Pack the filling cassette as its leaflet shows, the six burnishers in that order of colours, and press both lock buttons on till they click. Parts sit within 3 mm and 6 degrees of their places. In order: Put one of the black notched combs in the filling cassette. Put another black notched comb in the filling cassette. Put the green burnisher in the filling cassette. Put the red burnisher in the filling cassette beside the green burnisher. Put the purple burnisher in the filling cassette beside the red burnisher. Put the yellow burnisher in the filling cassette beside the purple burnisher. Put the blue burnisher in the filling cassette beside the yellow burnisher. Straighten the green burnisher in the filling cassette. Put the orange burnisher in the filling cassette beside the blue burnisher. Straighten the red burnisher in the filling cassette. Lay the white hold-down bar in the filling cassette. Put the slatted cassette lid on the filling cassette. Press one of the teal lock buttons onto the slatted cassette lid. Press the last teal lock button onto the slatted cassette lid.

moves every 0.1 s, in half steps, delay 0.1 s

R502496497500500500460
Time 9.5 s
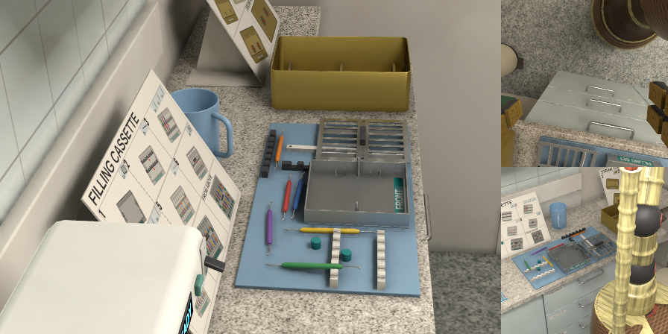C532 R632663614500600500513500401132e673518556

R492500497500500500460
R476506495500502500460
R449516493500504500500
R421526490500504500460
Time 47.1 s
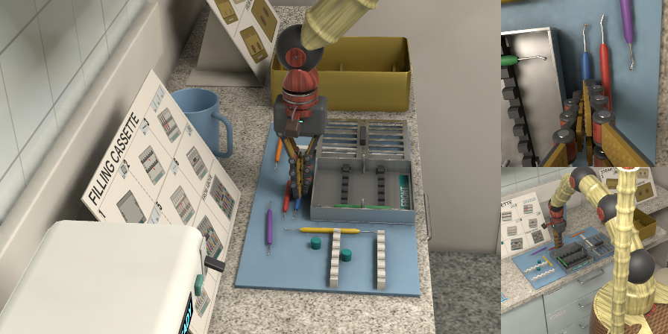C532 R512718575500600500402500518000e590579559

hold
hold
R504492498500498500500
R500486497500496500512
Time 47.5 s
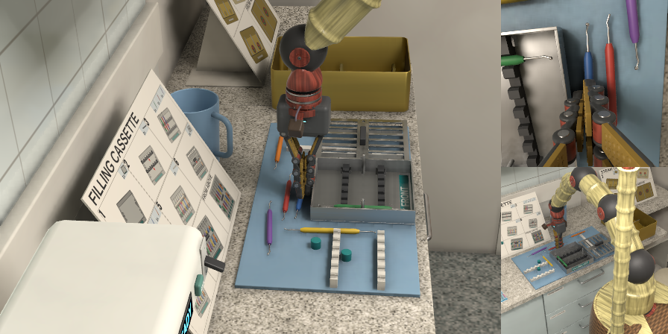C532 R513718575499600500402500518000e590578559

R482478497500494500500
R464474496500492500500
R461480496
R471492496500496500500
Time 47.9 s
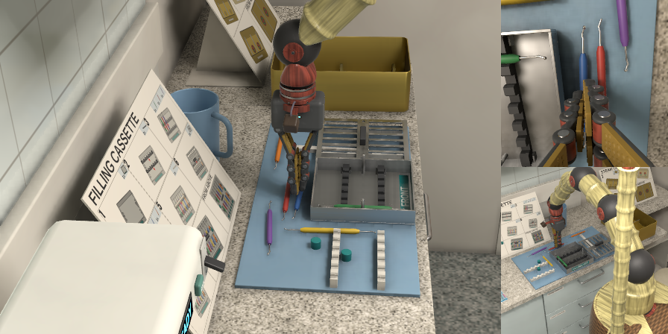C532 R509714575500600500401500514000e590578558

R487496498
hold
R504494498
hold
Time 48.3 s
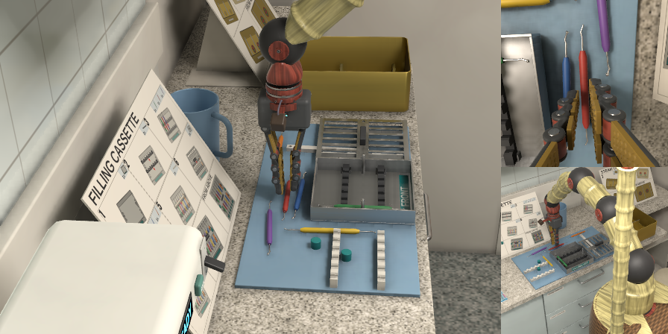C532 R505714575500600500401500513012e588581558

hold
hold
hold
R503504502
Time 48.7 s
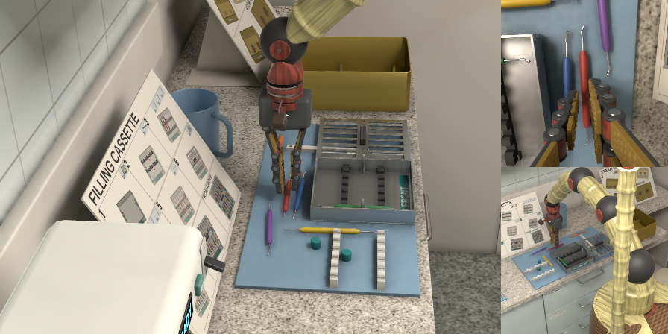C532 R505714575500600500401500513012e588581558

R502512504
R502518504
R500516500
R503512500
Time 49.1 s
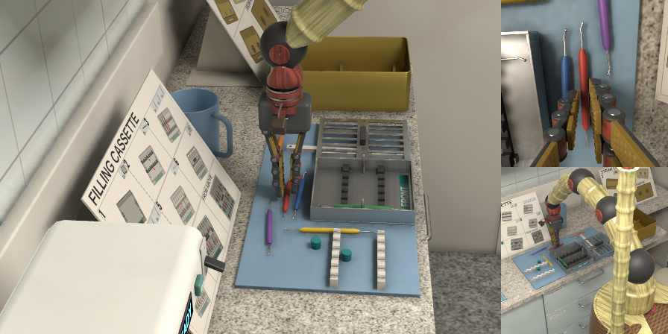C532 R505716576500600500401500513012e587583559

R504510498
hold
hold
hold
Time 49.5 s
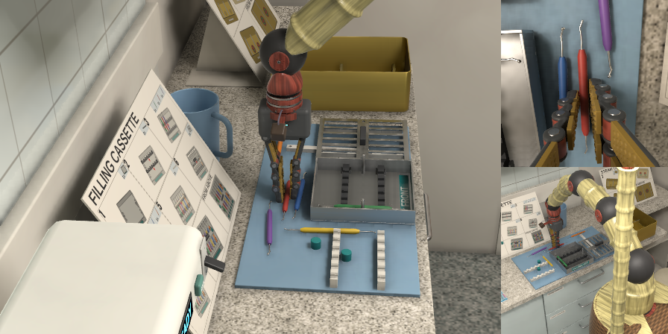C532 R505719576500600500401500513012e587585559

R501496498502500501488
hold
hold
R504496498
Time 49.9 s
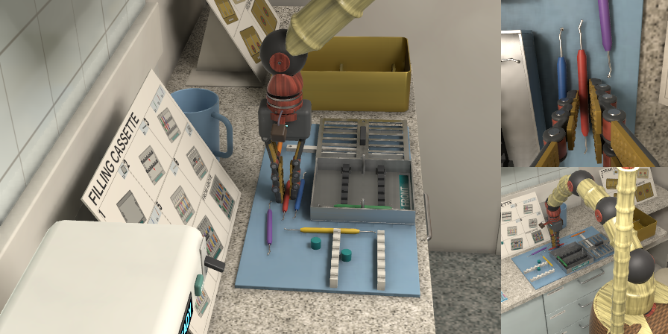C532 R505719576499600500401499513012e587585559

hold
hold
hold
hold
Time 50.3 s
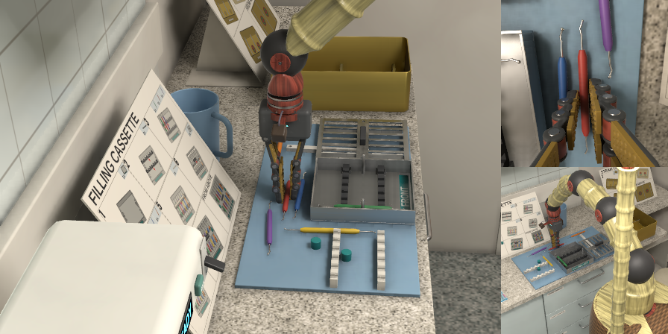C532 R505719576499600500401499513011e587585559

hold
hold
hold
hold
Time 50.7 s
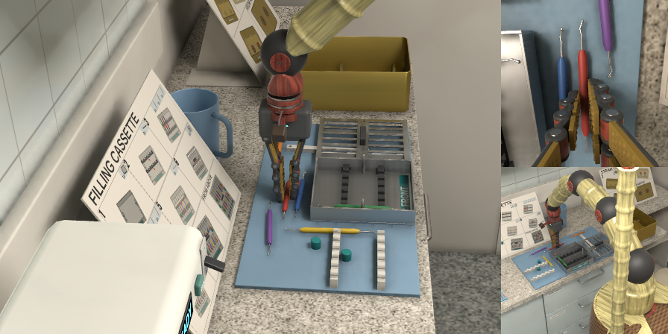C532 R505719576499600500401499513009e587585559

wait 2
R503474500
R504452498500496500500
R510436497500484500500
R520440492500468500500
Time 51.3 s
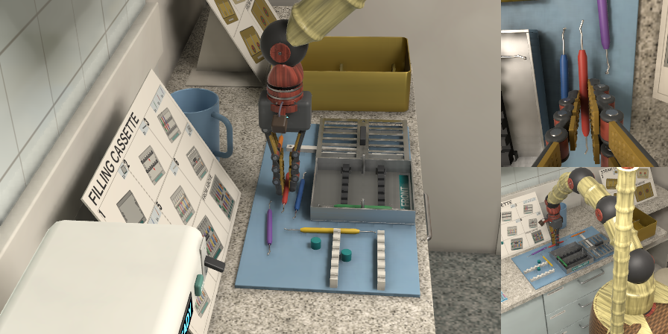C532 R505714576499600500401499510009e588581558

R533452489500450500500
R545464486500438497500
R553480484500434497500
R557488482500434500500
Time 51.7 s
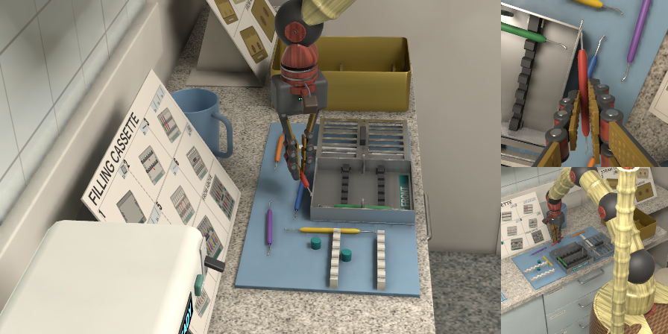C532 R514705573499600500406499467009e595569557

R558494481500432500500
R560494482501432498500
R559496483500434497500
R557498482500434497500
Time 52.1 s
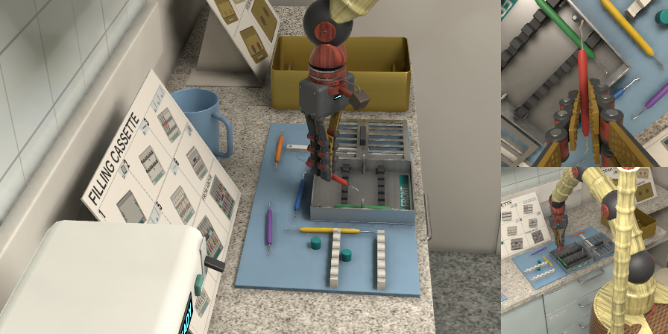C532 R526704569499600500432499426009e600562555

R557500482500432500500
R556506484500434500500
R548518485500440500500
R535532489500448497500
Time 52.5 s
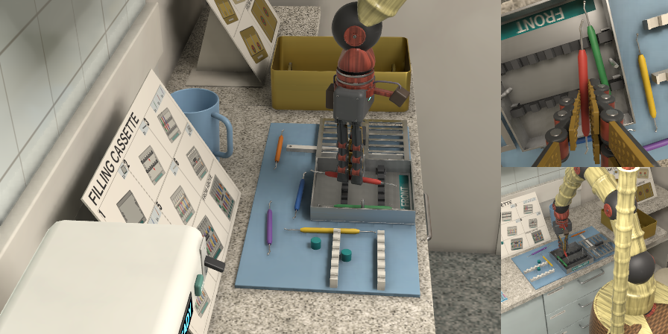C532 R536706566499600500473500404009e605558553

R520534492500468497500
R507526497
R501510498
R503500500
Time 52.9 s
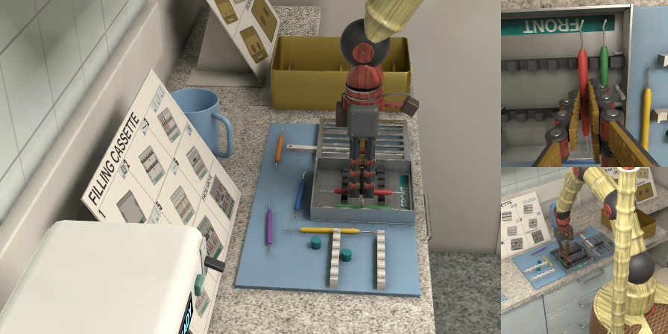C532 R538713565500600500487500401009e603561554

hold
hold
R503504500502500501500
R501514498
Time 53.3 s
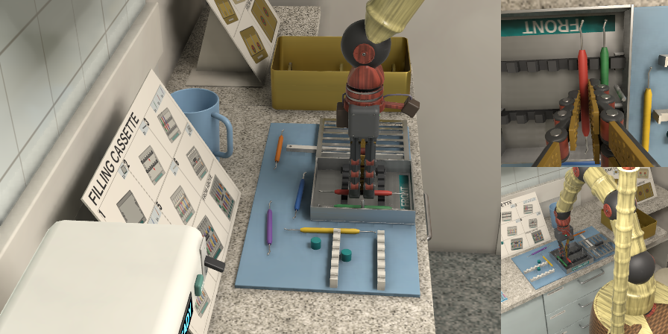C532 R539713565500600500487500401009e603561554

R502518497
R501514498499500502510
R503506500499500502504
hold
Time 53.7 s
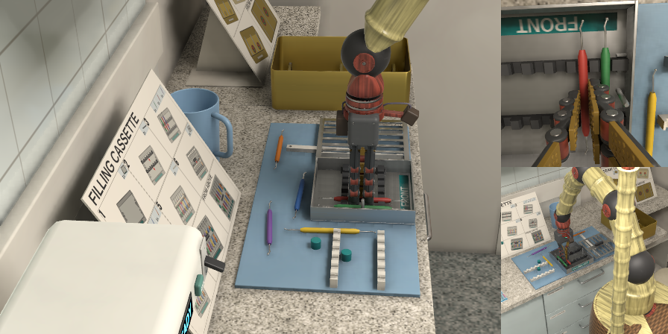C532 R538717565499600500487500401009e601563554

hold
hold
hold
hold
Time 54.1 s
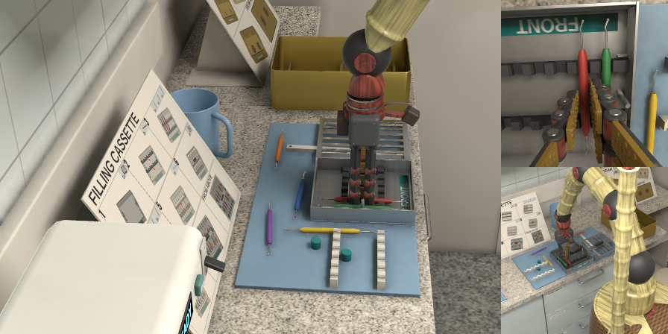C532 R539717565499600500487500401013e601563554

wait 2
R503470500
R500444497500502500504
R480434490500520500500
R460446484500540500500
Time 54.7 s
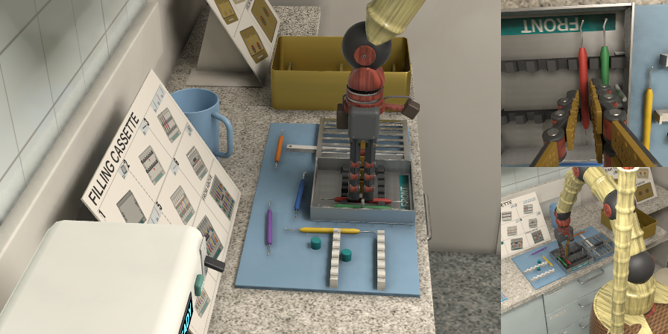C532 R538710565499600500485500401013e604558553

R442468478501556498500
R433486474501566498500
R430496474500570500500
R430496474500572503500
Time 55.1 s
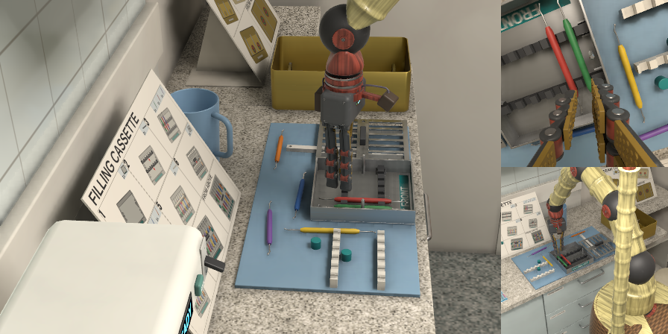C532 R527704561500600500451500413017e601561550

R434494475500572503500
R433494474499572502500
R431496472499572502500
R430500474500570503500
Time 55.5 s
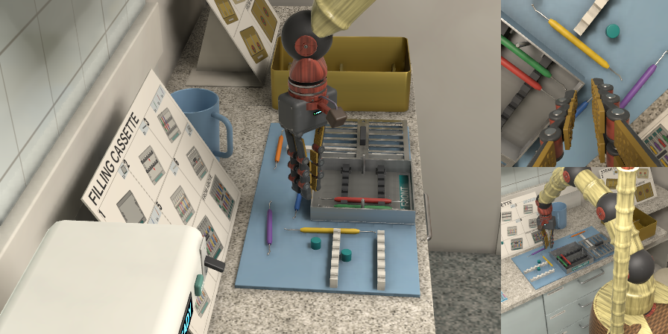C532 R512704556500600500414500449017e594568547

R436510476500568503500
R446522479499564502500
R468528487499540502500
R487524493500516503500
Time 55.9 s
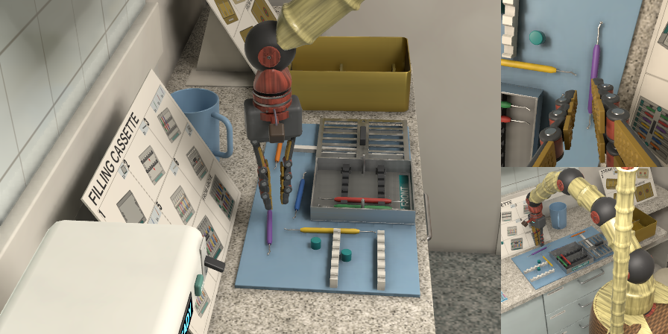C532 R498707551500600500400500496017e586579545

R501512498500502503500
hold
hold
hold
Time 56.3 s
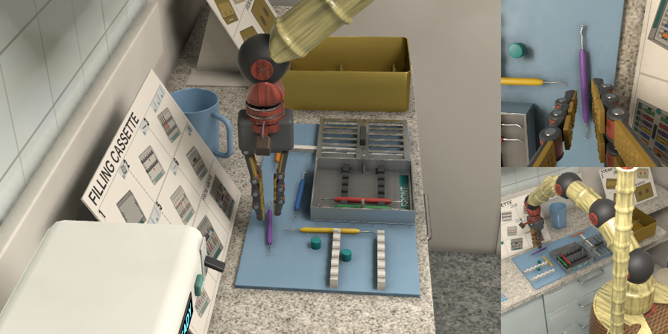C532 R496710550500600500400500503017e585583544

hold
hold
R502496501
hold
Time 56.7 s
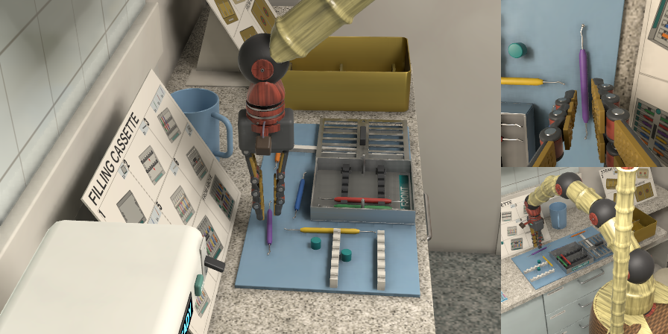C532 R496711550499600500400499502017e585583544

hold
R503498500
hold
hold
R503508500
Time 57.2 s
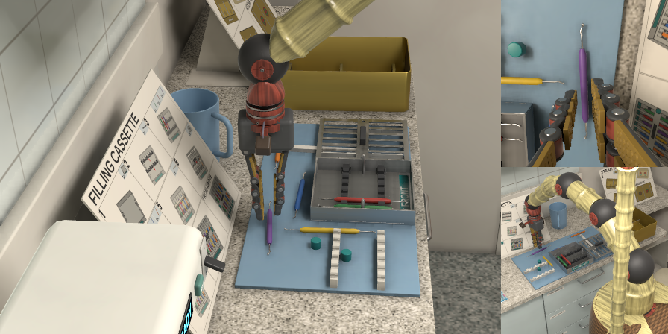C532 R496711550499600500400499502017e585583545

R503522500
R504532498
R503530500
R503522500
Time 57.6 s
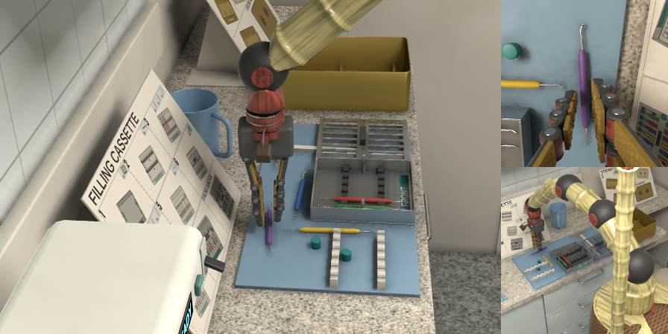C532 R496715550500600500400500502017e584586545

R503514500500500500483
hold
R503500500
hold
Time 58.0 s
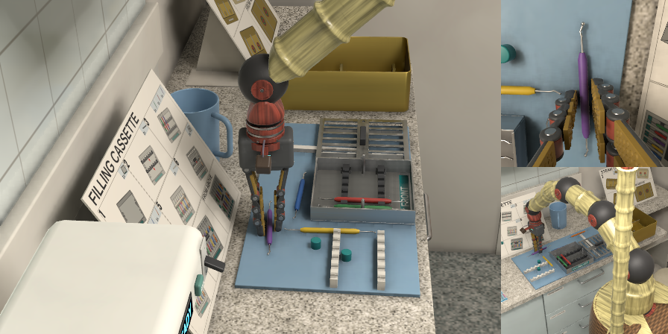C532 R496719550500600500400500502017e583589545

hold
hold
hold
hold
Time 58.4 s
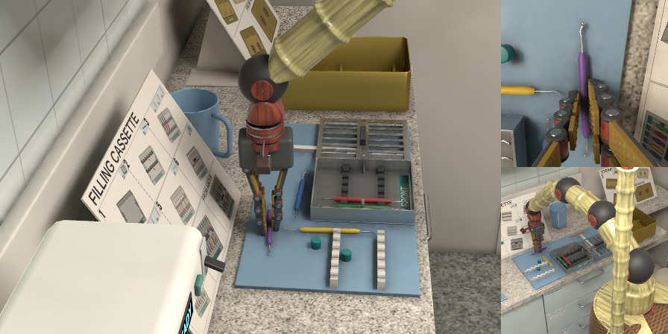C532 R496719550500600500400500502009e583589545

R503492500
R503474500
R504452501499496502500
R517434507500480500500
